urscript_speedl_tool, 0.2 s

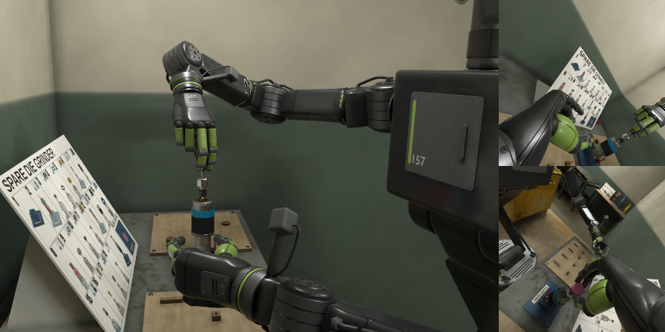R -89 185 904, 0 100 0, 33 0 -94, 19, tips 15 28 124, 24 63 125, 6 61 125, -10 42 56, -22 42 50. L -68 253 656, -15 0 99, 99 0 15, 25, tips 15 -19 124, 15 -74 125, 7 -43 74, -10 -40 66, -21 -39 59. Base. Camera 415, 0 20 98, 100 -2 0

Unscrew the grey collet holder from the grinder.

speedl(in_tool([0.000, -0.002, 0.002, -0.02, 0.00, -1.86]), a=5) # right
rq_move(245) # right
set_thumb([-0.006, -0.021, 0.011]) # right
set_index([0.004, 0.006, 0.005]) # right
set_middle([0.000, 0.010, 0.005]) # right
set_ring([0.000, 0.000, 0.000]) # right
set_little([0.000, 0.000, 0.000]) # right
speedl(in_tool([0.000, 0.000, 0.000, 0.00, 0.00, 0.00]), a=5) # left
rq_move(190) # left
set_thumb([0.000, 0.000, 0.000]) # left
set_index([0.000, 0.000, 0.000]) # left
set_middle([0.000, 0.000, 0.000]) # left
set_ring([0.000, 0.000, 0.000]) # left
set_little([0.000, 0.000, 0.000]) # left
set_base([0.000, 0.000, 0.00])
